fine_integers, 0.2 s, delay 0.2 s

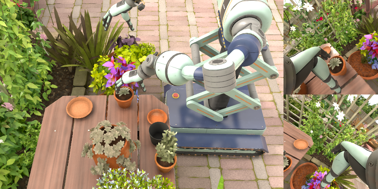R 585 93 916, 0 0 -100, 100 0 0, 96, tips 15 -12 123, 21 106 124, 4 106 125, -13 107 122. L 523 287 731, -1 0 -100, -100 9 1, 96, tips 15 12 123, 21 -106 124, 4 -106 125, -13 -107 122. Camera 446 1098 1738, 2 -61 -79, -100 -4 0
58450,9279,91622,22218,22199,-17,9600,1492,-1201,12307,2112,10563,12425,393,10631,12533,-1256,10666,12164,52264,28731,73102,21231,-23137,-114,9600,1502,1200,12308,2111,-10569,12423,400,-10622,12529,-1255,-10690,12155

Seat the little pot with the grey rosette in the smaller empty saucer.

58455,9251,91606,22218,22203,-6,9600,1492,-1200,12307,2112,10562,12425,393,10631,12533,-1256,10666,12164,56041,27452,70618,21250,-23161,-80,9600,1501,1197,12309,2111,-10564,12424,400,-10618,12530,-1256,-10691,12154
